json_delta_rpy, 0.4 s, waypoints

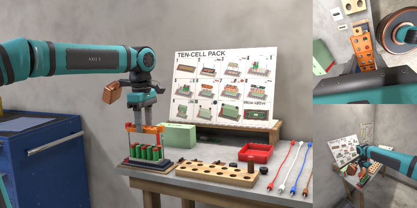R 477 180 140, 0 0 -100, -79 -61 0, 47. Base. Camera 140 -806 412, 36 91 -19, 92 -38 -7

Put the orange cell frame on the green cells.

{"arm": {"position": {"x": 0.0, "y": 0.0, "z": -16.0}, "rotation": {"roll": 0.0, "pitch": -0.1, "yaw": 0.0}, "grip": 0.36}, "base": {"forward": 0.8, "left": -0.3, "turn_left": 0.0}}
